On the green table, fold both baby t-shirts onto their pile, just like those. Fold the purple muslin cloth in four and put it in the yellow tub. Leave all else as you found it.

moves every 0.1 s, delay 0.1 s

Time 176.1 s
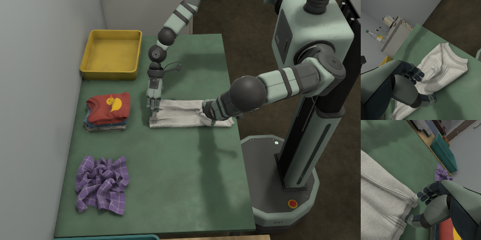C551 R475764486500600500480500402044t513511604i518568605m503568605r489568602e520675552 L525763467499600505517505402044t513489605i517432605m503432605r490432602e539658402

R504487516500511500500 L485488486498488500500
R504487520499511500500 L482488486498488500500
R505488525499511500500 L478489487499487500500
R505489529500512500500 L475490487499486499500
R505491533500512500500 L472491487499486499500
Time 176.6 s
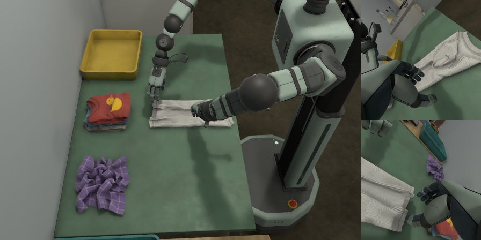C551 R476758495500600500462500408044t513511604i518568605m503568605r489568602e522669562 L515758460499600502537502407044t513489605i517432605m503432605r490432602e543653399

R506493536500512500500e511494531 L470493488499486500500
R506495539500513500500e513495532 L467495489499485500500
R505495538500512500500e513497529 L467496490500486500500
R504497525500508500500 L479497494500491500500
R502499509
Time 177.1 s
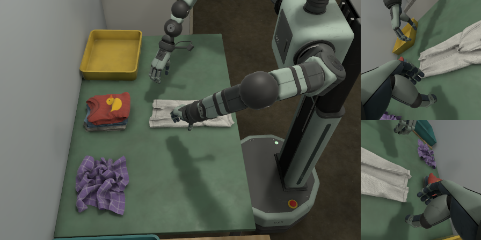C551 R478755515500600500441500419044t513511604i518568605m503568605r489568602e529665580 L498755453500600501560500420044t513489605i517432605m503432605r490432602e543652399

hold
hold
L501500500
hold
L503500502499501500500t500503500i500497501m500497500r500497500
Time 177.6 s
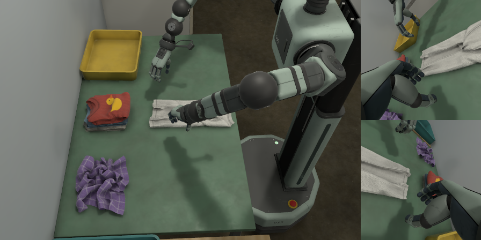C551 R478755515500600500441500419044t513511604i518568605m503568605r489568602e529665580 L498755453500600501560500420044t513489605i517432605m503432605r490432602e543652400

L506499503499503500500t500507500i500494501m500493500r500493500
L511500506498506499500t500508500i500493500m500492500r500493500
L516501509497508498500
L520502513496510498500
L522503515495512498500
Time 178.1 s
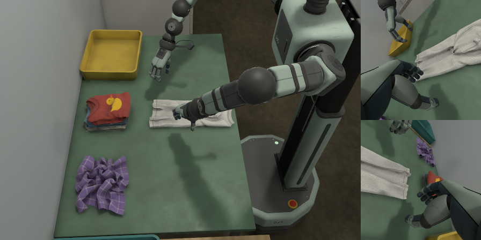C551 R478755515500600500441500419044t513511604i518568605m503568605r489568602e529665580 L503756456502600497553496415059t513496605i517425605m503425605r490425602e542651402

L523504517494513497500
L523505519493513497500
L522507520493513497500e488499525
L522508519493513498500e488502526
R501499500 L521508520493513498500e489500528
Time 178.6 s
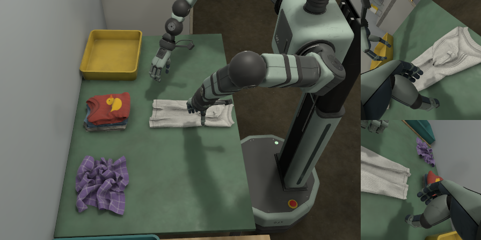C551 R478755515500600500441500419044t513511604i518568605m503568605r489568602e529665580 L514759465505599485531484406060t513497605i517424605m503424605r490424602e537648413

L521509521492513498500
L522511523491513498500
L522514525491513499500
L518516523492511500500
L511518515495506500500
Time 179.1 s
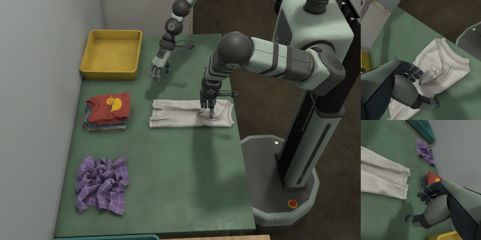C551 R478755515500600500441500419044t513511604i518568605m503568605r489568602e529665580 L525765477502595469507469405060t513497605i517424605m503424605r490424602e532649432

L505518506498502500500
L502516501
L501511497
L501505494
L501501490
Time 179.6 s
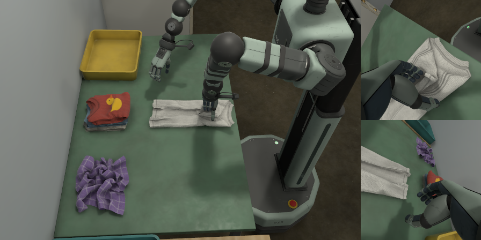C551 R478755515500600500441500419044t513511604i518568605m503568605r489568602e529665580 L527773479501594466504466406060t513497605i517424605m503424605r490424602e528656440

L501499486
L501498482
L502499480
L502499478
L502498476
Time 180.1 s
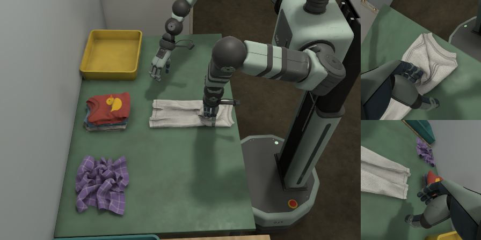C551 R478755515500600500441500419044t513511604i518568605m503568605r489568602e529665580 L527773471501594466504466406060t513497605i517424605m503424605r490424602e529655434

L502497478
L502496480
L499493483501498500500
L495489486503495500500
L493485487504493500500
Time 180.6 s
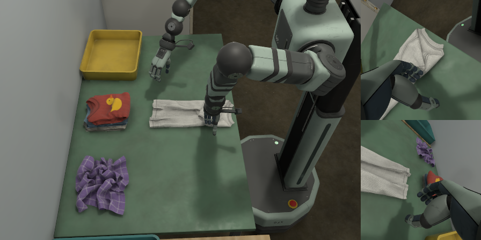C551 R478755515500600500441500419044t513511604i518568605m503568605r489568602e529665580 L527770460502595468507468406060t513497605i517424605m503424605r490424602e532651423

L492483490504491500500e511492477
L492485493504491501500
L494488496503493501500
L497492498502496500500
L499496499501498500500
